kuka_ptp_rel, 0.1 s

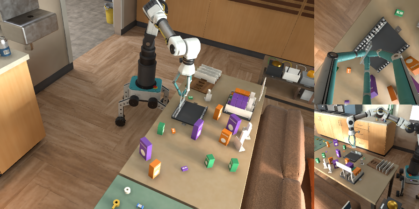R joints 18 118 -57 51 -38 78 126, 265 -847 933, 0 1 -100, 99 -14 0, 0, tips 0 -8 199, 4 3 199, -4 4 199. Torso joints 238. Base. Camera 144 -2013 1781, -1 78 -63, 99 8 8

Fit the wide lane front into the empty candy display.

PTP_REL {A1 -0.02, A2 -0.86, A3 -0.96, A4 0.54, A5 0.25, A6 -1.81, A7 2.35}
GRIP(8.4)
